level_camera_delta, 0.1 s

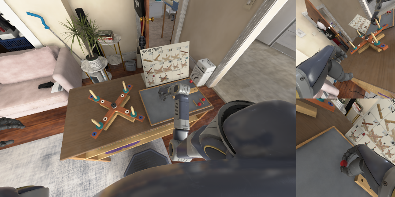R 111 619 426, 0 100 0, -48 0 88, 19, tips 15 29 124, 23 63 125, 6 62 125, -10 40 62, -21 39 56. L -558 426 108, 21 91 35, -48 41 -78, 56, tips 15 -11 125, 21 -82 126, 4 -82 125, -13 -83 122, -27 -84 109. Base. Head -19 56. Camera 670, 0 83 56, 100 0 0

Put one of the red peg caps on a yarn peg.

R480461499500500500485t500511497i499495498m500493497r500500497l500500498 L500500500t500500500i500500500r500500500l500500500 B500500500 E500500
